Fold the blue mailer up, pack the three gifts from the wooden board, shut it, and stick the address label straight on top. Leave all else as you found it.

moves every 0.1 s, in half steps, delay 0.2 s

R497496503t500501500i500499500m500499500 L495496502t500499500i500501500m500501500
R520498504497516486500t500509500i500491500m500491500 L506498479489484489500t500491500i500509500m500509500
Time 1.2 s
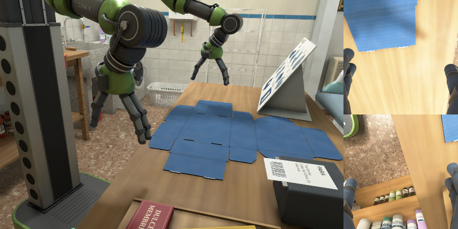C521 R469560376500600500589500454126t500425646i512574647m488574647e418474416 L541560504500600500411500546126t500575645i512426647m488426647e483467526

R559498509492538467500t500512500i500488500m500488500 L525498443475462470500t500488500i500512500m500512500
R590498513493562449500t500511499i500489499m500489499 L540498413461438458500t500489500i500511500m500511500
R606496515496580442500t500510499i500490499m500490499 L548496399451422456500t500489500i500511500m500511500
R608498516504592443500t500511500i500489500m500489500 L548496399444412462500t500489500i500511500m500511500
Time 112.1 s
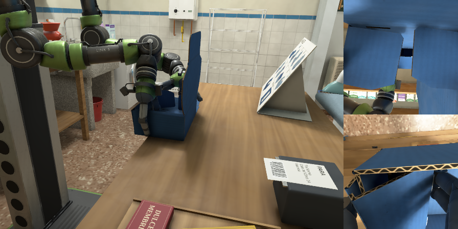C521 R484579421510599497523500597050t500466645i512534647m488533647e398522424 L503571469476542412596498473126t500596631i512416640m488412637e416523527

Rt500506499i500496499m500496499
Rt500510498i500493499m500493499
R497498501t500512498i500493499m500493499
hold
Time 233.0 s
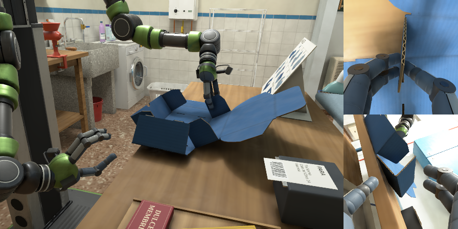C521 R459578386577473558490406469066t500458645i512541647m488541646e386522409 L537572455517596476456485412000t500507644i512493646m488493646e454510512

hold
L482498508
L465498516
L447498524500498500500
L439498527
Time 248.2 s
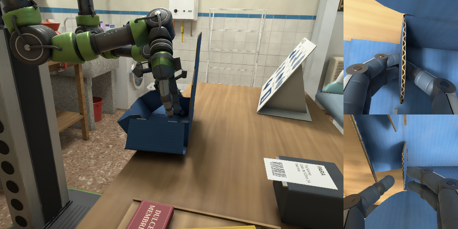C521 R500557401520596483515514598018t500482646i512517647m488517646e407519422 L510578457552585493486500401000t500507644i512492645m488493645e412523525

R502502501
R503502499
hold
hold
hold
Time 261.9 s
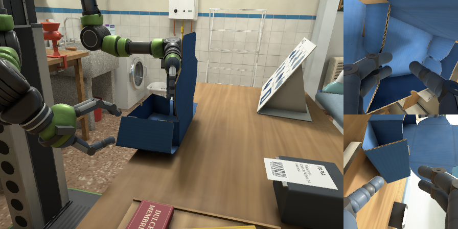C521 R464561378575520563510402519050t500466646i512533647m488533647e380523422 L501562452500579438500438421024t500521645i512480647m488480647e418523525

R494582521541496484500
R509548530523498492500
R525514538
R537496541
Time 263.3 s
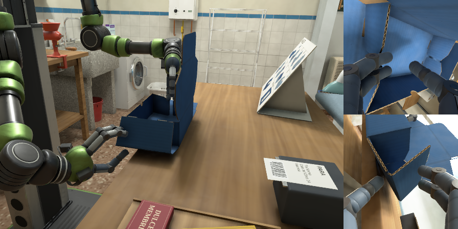C521 R468575386574485565495402482050t500466646i512533647m488533647e387522410 L501562452500579438499438421024t500521645i512480646m488480647e418523525

R497498501
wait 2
R502482512491498501500
R505466519481496503500 L497504501
R507462525474496505500 Li500494502
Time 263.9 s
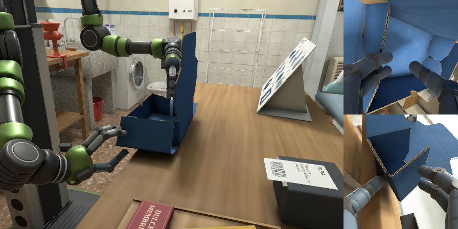C521 R468575387574485565495402482050t500466646i512533647m488533647e387522410 L501562452500579438499438421024t500521645i512480646m488480647e418523525

R506468522474496505500 Lm500494501
R507476520476496505500 L497504501i500495502m500494501
R508480518476496505500 L497504501
R510482519475496507500
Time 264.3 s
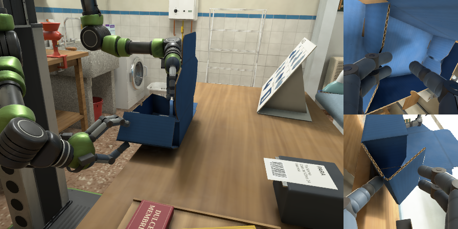C521 R469570390573495568498400495050t500466646i512533647m488533647e383523417 L501562452500579438500438421025t500521645i512479647m488479647e418523524

R509482521474496507500 Li500496501
R509484521474496507500 Lm500495501
R511484522474494507500
R511486522474494507500
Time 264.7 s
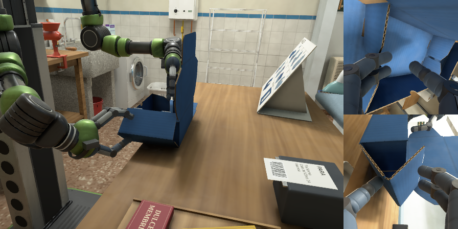C521 R471567393571509570503401510050t500466646i512533647m488533647e380523422 L501562452500579438500438421025t500521645i512479647m488479647e418523524

R512486522471494508500 Lm500496501
R512488522471496508500 Li500497500
R513488521473496508500
R509490515481496505500
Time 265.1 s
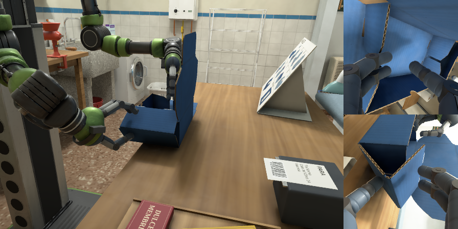C521 R473565397568524569507404527050t500466646i512533647m488533647e377523424 L501562452500579438500438421025t500521645i512479647m488479647e418523524

R505494509490498503500
Li500496501m500496502
Lm500497502
hold
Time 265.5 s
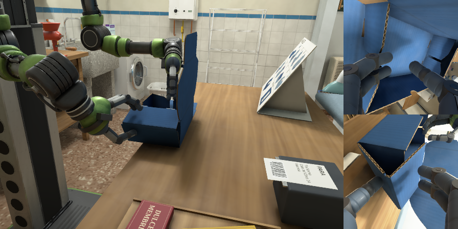C521 R475564399565536567510409540050t500465646i512533647m488533647e375523425 L501562452500579438500438421025t500521645i512480646m488479646e418523524

Rt500501500
hold
R501498503495498502500 Lm500497500
R507496509485496505500
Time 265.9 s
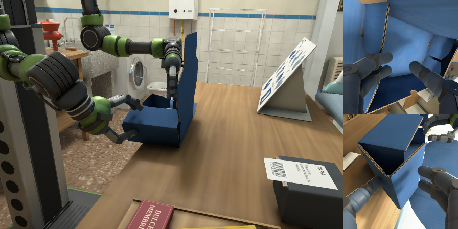C521 R475564399565536567510409540050t500465646i512533647m488533647e375523426 L501562452500579438500438421024t500521645i512480646m488480647e418523524

R515494515477492510500 Li500496502
R518492518472492510500
R518492520469492511500t500502500
R516494519471492512500 Lm500496501
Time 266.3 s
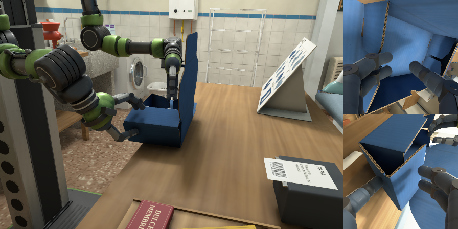C521 R476564401562545565512413548050t500465646i512533647m488533647e375523425 L501562452500579438500438421024t500521645i512480647m488480647e418523524

R513496521473492513500
R513496521474492511500 Li500497500
R513498521474494511500 Lm500495501
R513498521476494512500
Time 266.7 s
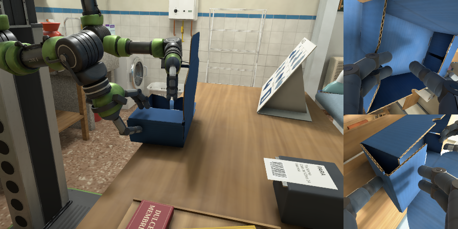C521 R479563404555560558516424563050t500466646i512533647m488533647e375523423 L501562452500579438500438421024t500521645i512479647m488481646e418523524

R512500518480494511500 Li500498500
hold
hold
R498500504
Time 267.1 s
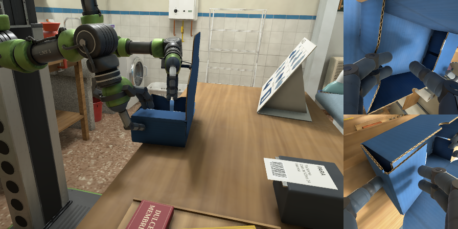C521 R481563407548571551518435574050t500466646i512533647m488533647e377523422 L501562452500579438500438421024t500521645i512480647m488481646e418523524

Lm500494501
hold
hold
R498506504491492501500 Lm500494502
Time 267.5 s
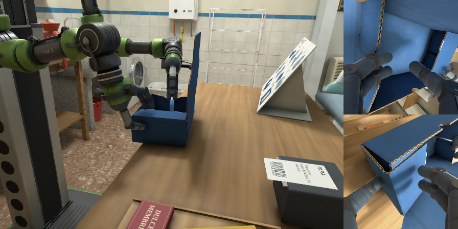C521 R481563407548572550518436575050t500466646i512533647m488533647e378523422 L501562452500579438500438421024t500521645i512480646m488481646e418523524

R498514504484486502500
R500520504490488503500 Li500498501
R501520503500494500500
R499522502t500500499
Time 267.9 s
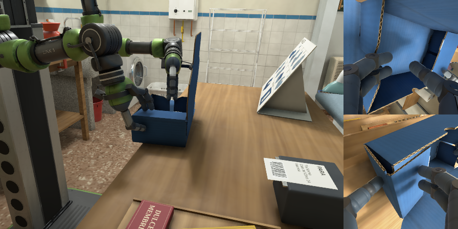C521 R481565407544575549515440579050t500466646i512533647m488533647e378523421 L501562452500579438500438421024t500521645i512480646m488480646e418523524

R499522502498500499500
R500520506490500504500 Lm500494502
R501516509481500505500
R501512509475498507500t500501501
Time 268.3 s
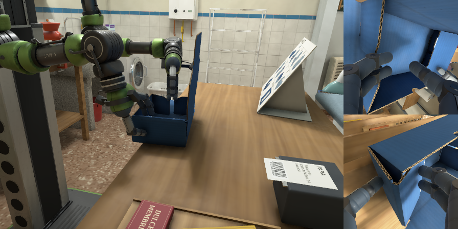C521 R482569407544575549514440579050t500466645i512533647m488533647e378523421 L501562452500579438500438421024t500521645i512480647m488480647e418523524

R501514509474498507500i500499499
R501516509469498511500
R501516507467498512500i500496499 Lm500493501
R500510504475498509500i500497500
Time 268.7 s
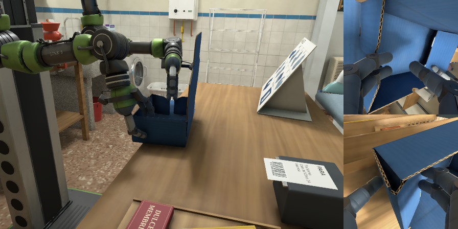C521 R482571408540583538515453587051t500466646i512535646m488533647e378523421 L501562452500579438499438421024t500521645i512480647m488480647e418523524

R499504502487498505500t500499500
Rt500499500i500497501
hold
hold
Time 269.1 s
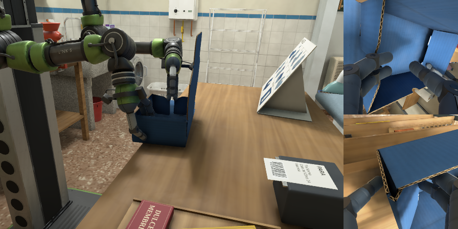C521 R482573409534590527516466592050t500466646i512533646m488533647e380523421 L501562452500579438500438421024t500521645i512480647m488480647e418523524

hold
hold
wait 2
R501504503487498512500 Li500497500
R501510507473494524500t500504500m500496500
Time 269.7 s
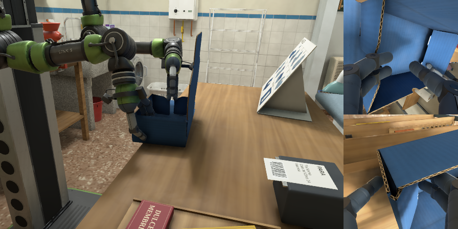C521 R482573409534590527516466592050t500466646i512533647m488533647e380523420 L501562452500579438500438421024t500521645i512480647m488480647e418523524

R505514509466492531500t500505500i500499500m500495500
R504516506467494532500t500505500m500495500
R501514503472496525500t500505500m500495500
R499512497476498516500t500505499i500496499m500497499 Li500497501
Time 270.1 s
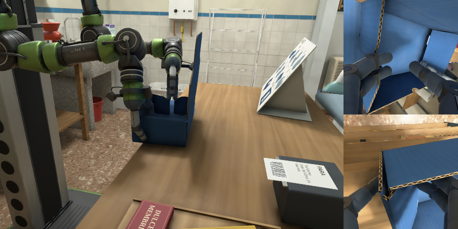C521 R482575409521597514517482597045t500469646i512532647m488530647e386523420 L501562452500579438500438421024t500521645i512480646m488480647e418523524

R498510495481500510500t500514495i500488497m500490497
R497506492485500505500t500522492i500482495m500484495
R497506492t500521492i500483495m500483495
R497504492498500499500t500519493i500484496m500483496
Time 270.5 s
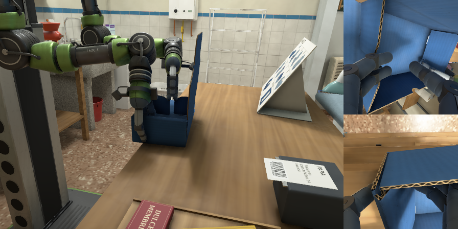C521 R482578408510599501517498598030t500477644i512525645m488524645e393522421 L501562452500579438500438421024t500521645i512480646m488480647e418523524

R497500490505500498500t500513496i500488498m500487497 Li500498501
R497494490512500498500t500511497i500490498m500488497
R498494488517500496500t500510497i500489497m500487496
R496494488519500497500t500511496i500487495m500485494 Lm500495502
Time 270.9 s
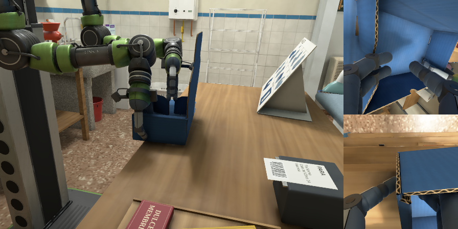C521 R482578407511599500517498599004t500492640i512513643m488513644e393522421 L501562452500579438500438421025t500521645i512480647m488479647e418523525

R496494490519500497500t500511496i500486495m500483494
R497494492514500497500t500512495i500485494m500483493
Rm500482493 Lm500495501
Rt500512495i500484493m500482492
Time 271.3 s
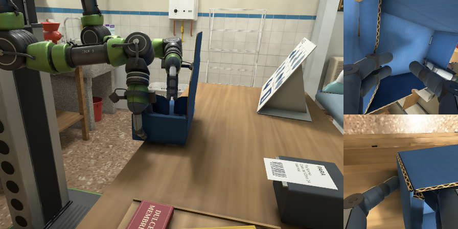C521 R482578406512599511517487598003t500492641i512513644m488513645e392523420 L501562452500579438500438421024t500521645i512480647m488480647e418523525

hold
hold
R500504500490500503500
R500510504479500504500
R501516507470500505500
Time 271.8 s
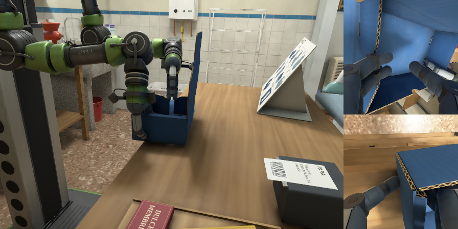C521 R482577405513598513517485597003t500492641i512513645m488513645e391523420 L501562452500579438500438421024t500521645i512481647m488480647e418523525

R501518507468500504500
R500516504478500502500
hold
Li500497500
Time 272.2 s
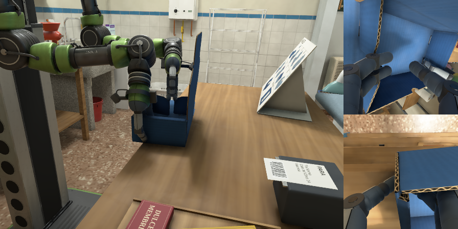C521 R482579406510599498517500599003t500491642i512512644m488511645e393522421 L501562452500579438500438421024t500521645i512480647m488480647e418523524

Rt500515494m500485494
Lm500495500
hold
R498508499504500502500 L498500499
R496504498509500499500 L498496499i500497501m500496501
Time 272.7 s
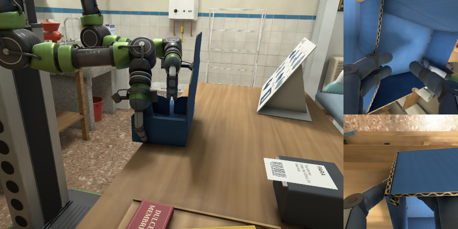C521 R482579406510599493517505598003t500490643i512511643m488510644e393522421 L501562452500579438499438421025t500521645i512480646m488480646e418523524

R496504498514502497500 L498492499
R496504498517502494500 L496484500
R496504498521500491500 L487458501i500501500m500499501
R496504498523500490500 L474432507501502498500m500503500
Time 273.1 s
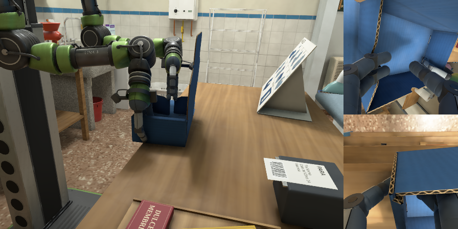C521 R482579406511599498517500598003t500490643i512510643m488510644e393522421 L501561452500579438500438421027t500521645i512478647m488476647e418523524

R496504498523500490500 L450432527499510493500i500502499m500504499
R496504498521502491500 L430450545499522482500
R496502498516500493500 L432472546495546465500
R497502501508500497500 L448484533493568448500
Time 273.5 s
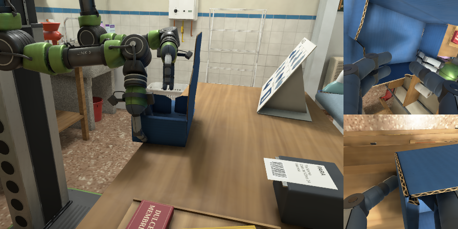C521 R482579406517598511517486598003t500491643i512511644m488511645e389523420 L495551455500579438495438422025t500521645i512479647m488479647e414523526

Rt500514494m500483492 L469490511492582434500
L486492492493584426500
L498494478494572415500
L507496468492560408500
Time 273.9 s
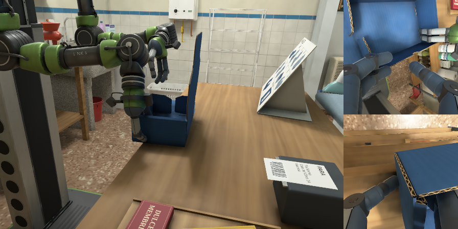C521 R481579406518597516517481597003t500491643i512511644m488511645e388523420 L487548460500576435447445435025t500521645i512480646m488479646e411523527

L514498467493552402500
L517498470495552401500
L518498473501554401500
L519498475504558405500
